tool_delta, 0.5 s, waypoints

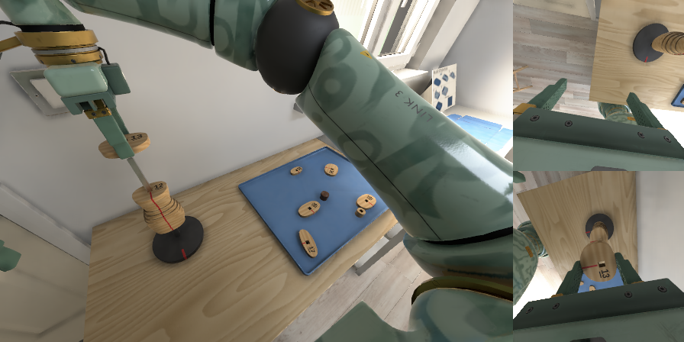R -235 163 259, 0 100 0, -55 0 84, 58. L -364 223 56, 0 100 0, 88 0 47, 110. Base. Head -28 42. Camera 520, 0 67 74, 100 0 0

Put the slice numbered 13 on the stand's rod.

R506501550499511499498 L500501500 B500500500
